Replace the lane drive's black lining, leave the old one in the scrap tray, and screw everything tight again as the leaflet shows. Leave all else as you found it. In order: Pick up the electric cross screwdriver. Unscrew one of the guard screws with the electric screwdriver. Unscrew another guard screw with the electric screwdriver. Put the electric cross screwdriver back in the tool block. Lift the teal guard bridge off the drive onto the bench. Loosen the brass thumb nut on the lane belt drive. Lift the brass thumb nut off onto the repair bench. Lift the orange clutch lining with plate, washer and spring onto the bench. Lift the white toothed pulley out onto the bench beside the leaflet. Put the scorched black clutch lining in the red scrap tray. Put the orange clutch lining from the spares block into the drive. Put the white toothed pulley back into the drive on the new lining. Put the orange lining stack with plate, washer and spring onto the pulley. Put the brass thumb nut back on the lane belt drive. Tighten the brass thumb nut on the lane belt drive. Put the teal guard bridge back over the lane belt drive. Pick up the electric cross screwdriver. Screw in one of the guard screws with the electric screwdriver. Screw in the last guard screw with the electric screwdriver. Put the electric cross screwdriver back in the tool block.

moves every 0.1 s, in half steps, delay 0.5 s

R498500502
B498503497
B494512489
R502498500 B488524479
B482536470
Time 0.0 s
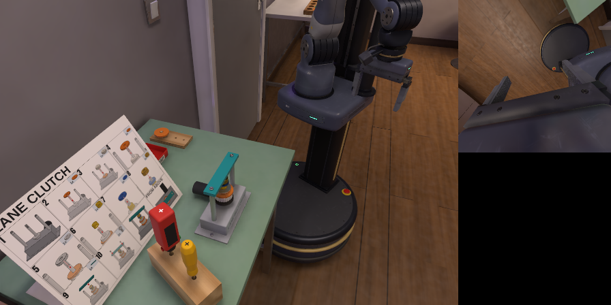C540 R597618442500600499430501571110e580522517

B477545462
B474551457
B473555453
B474555452
B475554454
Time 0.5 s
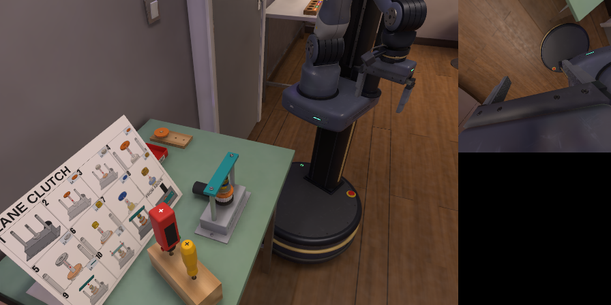C540 R600617439500600499433501574110e585522515

B476549459
B479540465
B485529474
B491518484
B497508493
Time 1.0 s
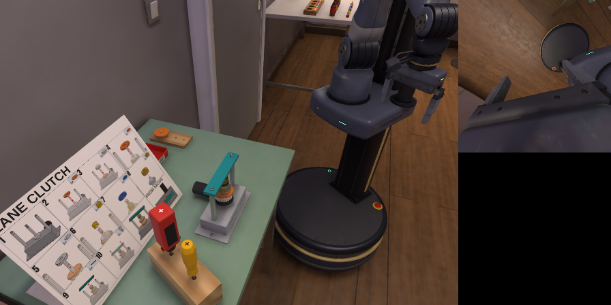C540 R612617427500600499446501584110e609522505

B501505496
B503510492
B505517486
B508524481
B510530476
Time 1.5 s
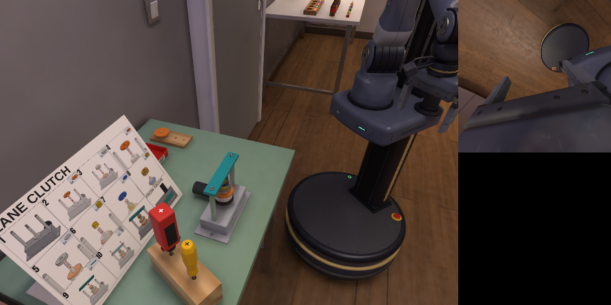C540 R618617419500600499455501589110e625522496

B512536471
B515542466
B517546462
B518551457
B520556454
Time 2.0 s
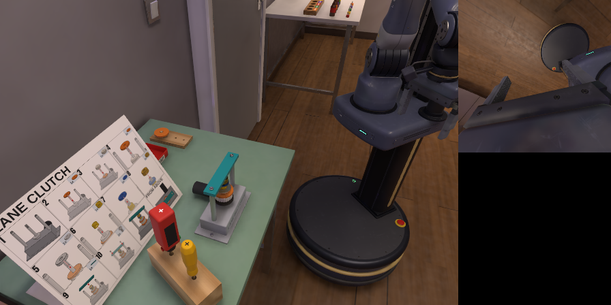C540 R614617411500600499459501591110e625522489

B521560451
B522563448
B523565446
B524566446
B525568444
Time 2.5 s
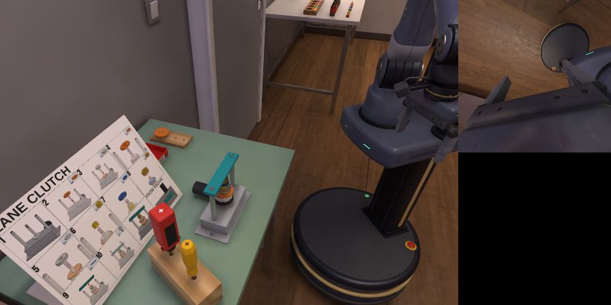C540 R602617390500600499473501596110e624522467

B525568444
B525569443
B525568444
B525567444
B524565446
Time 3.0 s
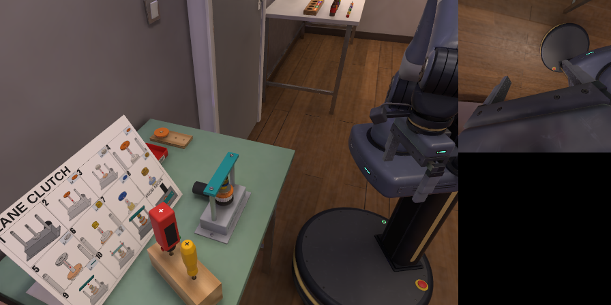C540 R581617363499600499492501600110e617522434

B523562449
B521559452
B520555455
B518551458
B516547461
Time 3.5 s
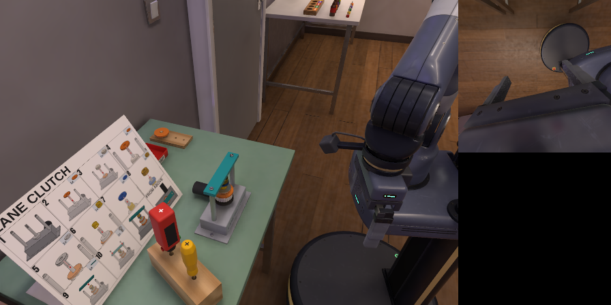C540 R555617342499600500511501599110e603522402

B514542466
B512536471
B510530475
B508523480
B506517486
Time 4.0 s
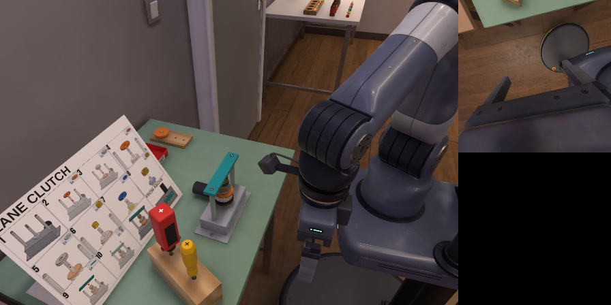C540 R525617326499600500530501595110e585522377

B503511491
hold
hold
hold
hold
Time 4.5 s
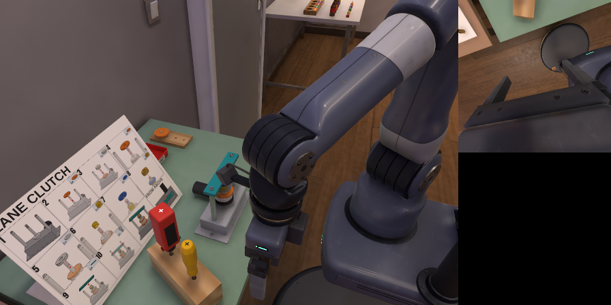C540 R510618320499600500539501592110e573522365

hold
R488498512500504500460
R474498526500506500460
R453498542500510500460
R440498552500514500462
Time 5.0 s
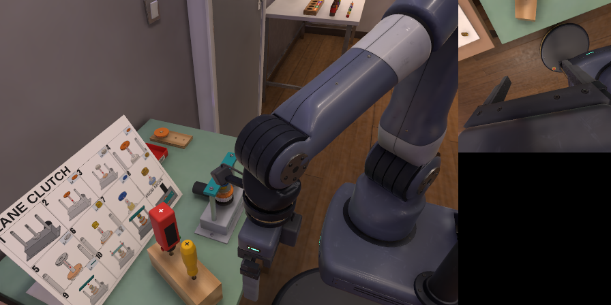C540 R508617320499600500540501592110e571522363

R428498560500518500500
R428498564500518500500
R428498564500518500500
R426496562500518500500
R426496562502518500500
